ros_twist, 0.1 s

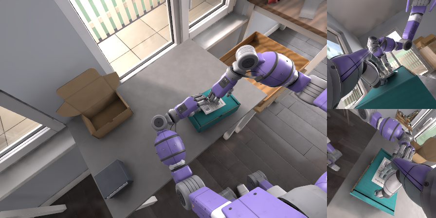R 494 -53 94, 1 -16 -99, -3 99 -16, 43, tips 15 17 125, 21 75 125, 4 76 125, -13 77 121. L 503 40 104, 2 -82 -57, -2 57 -82, 24, tips 16 -26 123, 21 -65 125, 4 -64 125, -12 -63 121. Base. Camera 229 276 795, 45 -8 -89, -44 -89 -14

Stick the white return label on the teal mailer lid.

right_twist: {linear: {x: 0.000, y: 0.000, z: 0.000}, angular: {x: 0.00, y: 0.00, z: 0.00}}
right_gripper: {position: 0.052}
right_thumb: {thumb_x: 0.000, thumb_y: 0.000, thumb_z: 0.000}
right_index: {index_x: 0.000, index_y: 0.000, index_z: 0.000}
right_middle: {middle_x: 0.000, middle_y: 0.000, middle_z: 0.000}
right_ring: {ring_x: 0.000, ring_y: 0.000, ring_z: 0.000}
left_twist: {linear: {x: 0.002, y: 0.022, z: 0.002}, angular: {x: 0.00, y: 0.00, z: 0.00}}
left_gripper: {position: 0.026}
left_thumb: {thumb_x: 0.000, thumb_y: 0.000, thumb_z: 0.000}
left_index: {index_x: 0.000, index_y: 0.000, index_z: 0.000}
left_middle: {middle_x: 0.000, middle_y: -0.001, middle_z: 0.009}
left_ring: {ring_x: 0.000, ring_y: 0.000, ring_z: 0.000}
cmd_vel: {linear: {x: 0.000, y: 0.000}, angular: {z: 0.00}}
